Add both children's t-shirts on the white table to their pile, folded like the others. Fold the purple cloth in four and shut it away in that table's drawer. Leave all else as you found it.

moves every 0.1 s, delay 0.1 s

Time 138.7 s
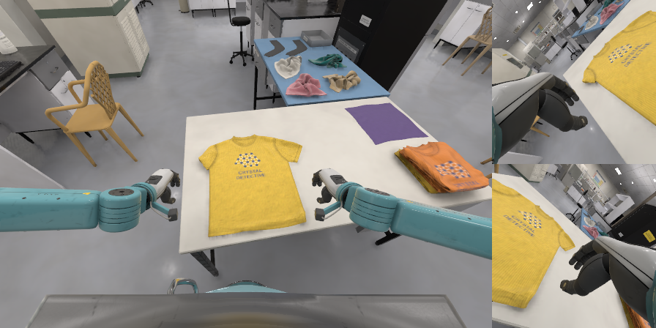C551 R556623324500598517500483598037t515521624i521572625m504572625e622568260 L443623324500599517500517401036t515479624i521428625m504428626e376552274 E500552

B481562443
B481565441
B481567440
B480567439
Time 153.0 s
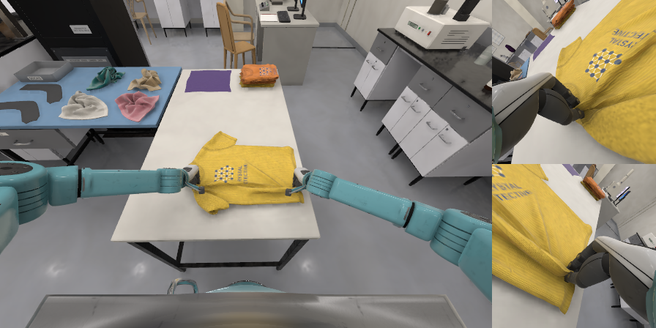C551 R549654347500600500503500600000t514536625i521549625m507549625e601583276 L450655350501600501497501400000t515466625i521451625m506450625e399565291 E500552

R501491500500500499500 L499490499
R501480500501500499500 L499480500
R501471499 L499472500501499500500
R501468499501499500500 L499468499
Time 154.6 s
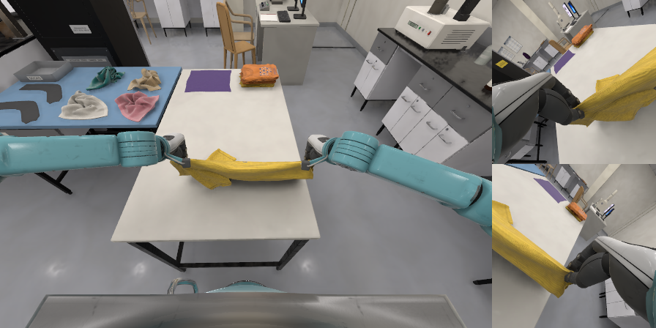C551 R550609345500599512500488599000t514536625i521549625m507550625e613567277 L449609347500599511500511401000t515466625i521451625m506450626e385545286 E500552

R500468497504499500500 L500469494504499500500e494485496
R500469496504499500500 L500469494504499500500
R500469496504500500500 L500469493504500500500
R500470496504500500500 L500470493504500500500
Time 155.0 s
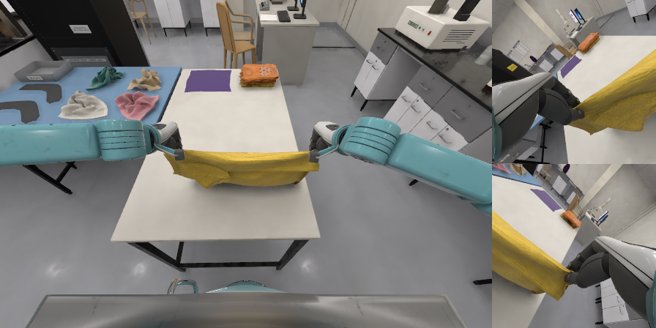C551 R550596344500598518499482598000t514536625i521549625m507550625e615563277 L449596344500598517501517402000t515466625i521451625m506450626e382539284 E500552

R500469496504499500500 L500470493504499500500
R500470495504499500500e504486502 L500470493504499500500
R500470494504500500500 L500469492505500501500
R500470492505500500500 L500470491505500501500
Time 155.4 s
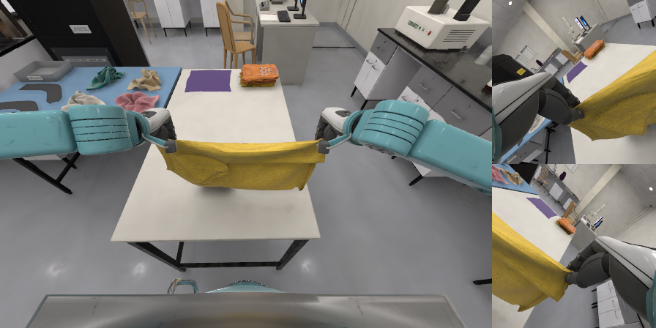C551 R550583342500597524498476597000t514536625i521549625m507550625e617558278 L449583341500597524502524403000t515466625i521451625m506450626e380535282 E500552

R500470491505500500500 L500470490505500500500e495486494
R500470491505500500500 L501470490504500500500
R500471491504500500500 L501471490504500500500
R500476493504500500500 L500476492504500500500
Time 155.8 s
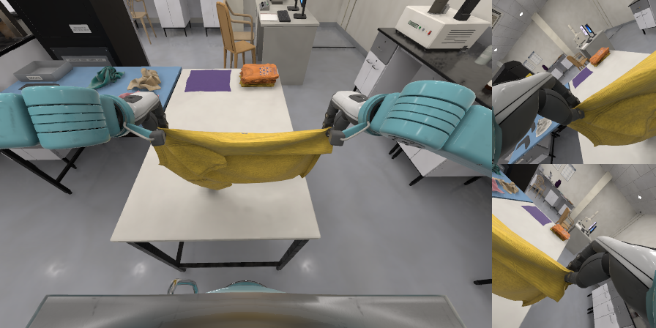C551 R550570338500595531498469595000t514536625i521549625m507550625e618554279 L449569337499595530502530405000t515466625i521451625m506450626e378529279 E500552

R500483494 L500483494503500500500
R500491497501500500500 L500491497
L500497499
hold
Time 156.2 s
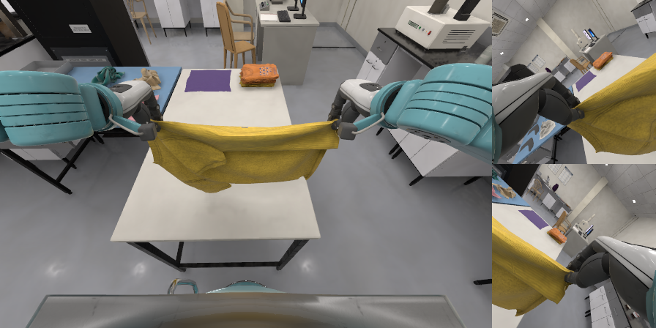C551 R550563337500594534498466594000t514536625i521549625m507550625e618551280 L449563335499594534502534406000t515466625i521451625m506450626e378527278 E500552

hold
hold
hold
hold
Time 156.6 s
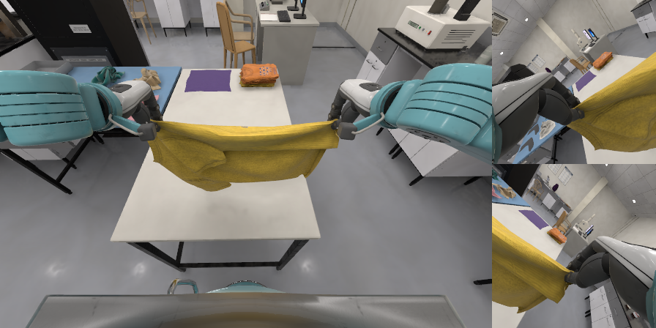C551 R550563337500594534498466594000t514536625i521549625m507550625e618551280 L449563335499594534502534406000t515466625i521451625m506450626e378527278 E500552

hold
hold
hold
hold
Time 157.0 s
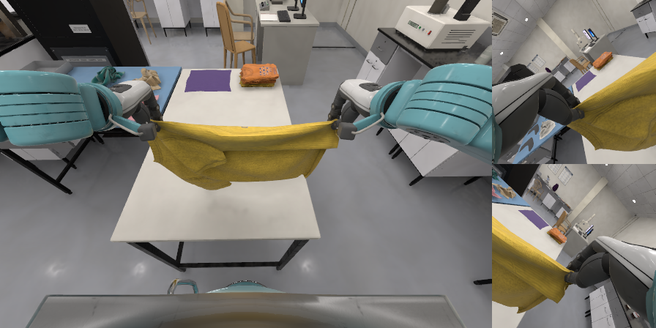C551 R550564337500594534498466594000t514536625i521549625m507550625e618551280 L449563335499594533502534406000t515466625i521451625m506450626e378527278 E500552

hold
hold
hold
hold
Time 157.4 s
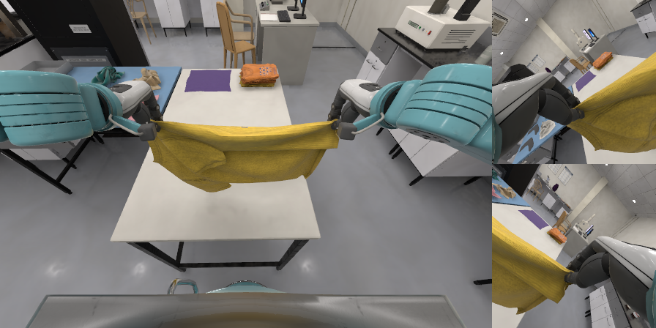C551 R550564337500594534498466594000t514536625i521549625m507550625e618551280 L449563335499594533502533406000t515466625i521451625m506450626e378527278 E500552

hold
hold
hold
hold
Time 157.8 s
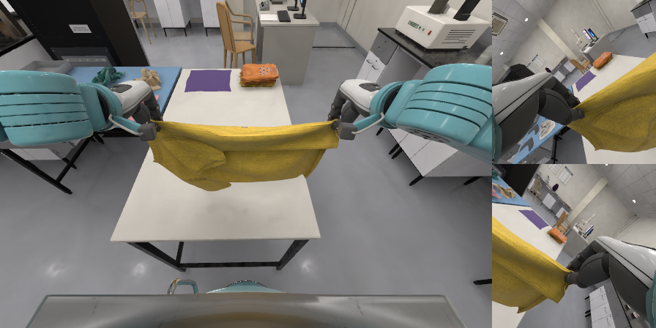C551 R550564337500594534498466594000t514536625i521549625m507550625e618551280 L449563335499594533502533406000t515466625i521451625m506450626e378527278 E500552

hold
R498503503 L498504503
R496508507 L495508506
R494513512e495505503 L492513511
R494515516501500500500e494507503 L491515515501500500500
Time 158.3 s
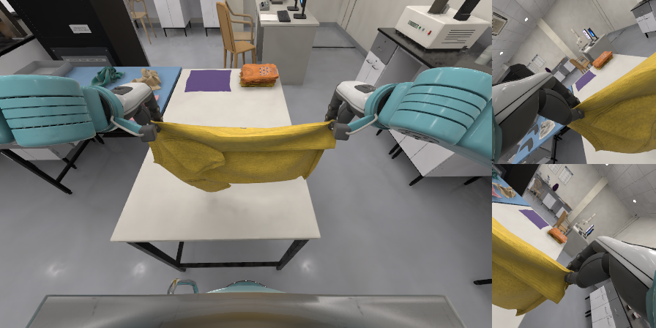C551 R549566339500594534498466594000t514536625i521549625m507550625e617552280 L447566337499594534501534406000t515466625i521451625m506450626e377528278 E500552

R496515519e494507503 L493516518
R498515520e495507503 L496515520
R499512522 L499512522
R499511523 L499511523
